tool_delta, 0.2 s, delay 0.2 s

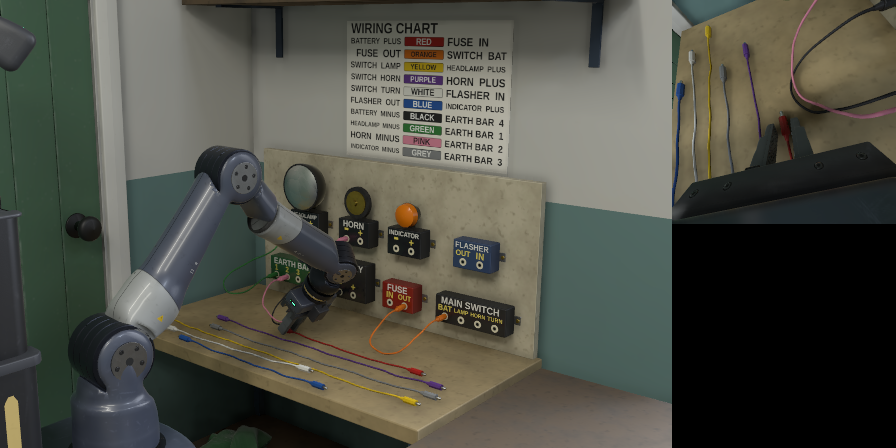R -102 636 1821, -48 76 43, 67 0 75, 22. Base. Camera 1432, 0 22 98, 100 0 0

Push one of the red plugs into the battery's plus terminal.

R500500501500500500478 B500500500
